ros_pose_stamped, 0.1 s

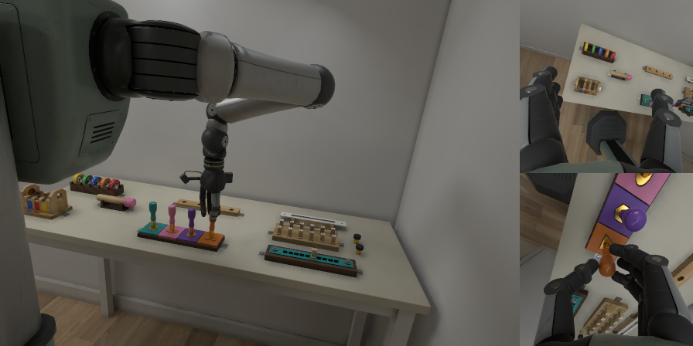R 416 -238 108, 0 0 -100, 90 43 0, 26, tips 0 -20 145, 23 13 145, 0 23 147, -23 14 145. L 432 383 439, 61 -18 -77, 2 -97 25, 126, tips 0 76 145, 23 -74 147, 0 -74 147, -23 -74 147. Base. Camera -411 -427 520, 95 6 -30, 9 -99 9
right_pose: {position: {x: 0.4155, y: -0.2380, z: 0.1079}, orientation: {x: 0.535, y: 0.845, z: 0.001, w: 0.002}}
right_gripper: {position: 0.0258}
right_thumb: {thumb_x: 0.0000, thumb_y: -0.0204, thumb_z: 0.1451}
right_index: {index_x: 0.0230, index_y: 0.0130, index_z: 0.1449}
right_middle: {middle_x: 0.0000, middle_y: 0.0231, middle_z: 0.1474}
right_ring: {ring_x: -0.0230, ring_y: 0.0136, ring_z: 0.1449}
left_pose: {position: {x: 0.4321, y: 0.3829, z: 0.4389}, orientation: {x: 0.939, y: 0.050, z: 0.321, w: 0.114}}
left_gripper: {position: 0.1261}
left_thumb: {thumb_x: 0.0000, thumb_y: 0.0758, thumb_z: 0.1449}
left_index: {index_x: 0.0230, index_y: -0.0741, index_z: 0.1465}
left_middle: {middle_x: 0.0000, middle_y: -0.0741, middle_z: 0.1465}
left_ring: {ring_x: -0.0230, ring_y: -0.0741, ring_z: 0.1465}
base: {forward: 0.0000, left: 0.0000, turn_left: 0.000}

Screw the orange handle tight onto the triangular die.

right_pose: {position: {x: 0.4165, y: -0.2376, z: 0.1093}, orientation: {x: 0.315, y: 0.949, z: -0.002, w: 0.004}}
right_gripper: {position: 0.0333}
right_thumb: {thumb_x: 0.0000, thumb_y: -0.0251, thumb_z: 0.1451}
right_index: {index_x: 0.0230, index_y: 0.0211, index_z: 0.1456}
right_middle: {middle_x: 0.0000, middle_y: 0.0259, middle_z: 0.1464}
right_ring: {ring_x: -0.0230, ring_y: 0.0226, ring_z: 0.1459}
left_pose: {position: {x: 0.4319, y: 0.3830, z: 0.4393}, orientation: {x: 0.939, y: 0.050, z: 0.322, w: 0.114}}
